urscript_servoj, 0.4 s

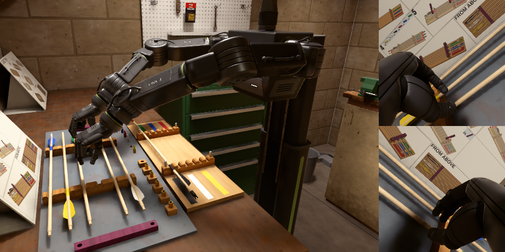R joints 89 19 -109 67 50 -47 73, 707 -86 78, 16 1 -99, 99 0 16, 16, tips 13 25 104, 20 53 105, 5 54 105, -9 34 55, -18 33 50. L joints 96 17 -123 67 56 -40 79, 710 95 82, 17 0 -99, -99 0 -17, 7, tips 13 -25 105, 13 -53 106, 6 -36 63, -8 -34 55, -18 -33 50. Torso joints 782. Base. Camera 738 810 445, -40 -84 -36, -91 42 1
servoj([1.5476, 0.3356, -1.8943, 1.1763, 0.8680, -0.8142, 1.2663]) # right
rq_move(206) # right
set_thumb([0.013, 0.025, 0.104]) # right
set_index([0.020, 0.053, 0.105]) # right
set_middle([0.005, 0.054, 0.105]) # right
set_ring([-0.009, 0.034, 0.055]) # right
set_little([-0.018, 0.033, 0.050]) # right
servoj([1.6792, 0.2904, -2.1420, 1.1740, 0.9827, -0.7023, 1.3814]) # left
rq_move(233) # left
set_thumb([0.013, -0.025, 0.105]) # left
set_index([0.013, -0.053, 0.106]) # left
set_middle([0.006, -0.036, 0.063]) # left
set_ring([-0.008, -0.034, 0.055]) # left
set_little([-0.018, -0.033, 0.050]) # left
set_torso([0.782])
set_base([0.000, 0.000, 0.0000])

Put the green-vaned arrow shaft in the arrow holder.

servoj([1.5002, 0.2711, -1.8925, 1.0353, 0.8777, -0.7637, 1.2254]) # right
rq_move(205) # right
set_ring([-0.009, 0.033, 0.055]) # right
set_little([-0.017, 0.033, 0.050]) # right
servoj([1.6158, 0.2444, -2.1383, 1.0467, 1.0086, -0.6523, 1.3261]) # left
rq_move(232) # left
set_index([0.012, -0.053, 0.106]) # left
set_little([-0.017, -0.033, 0.049]) # left
set_base([0.000, 0.000, 0.0002])
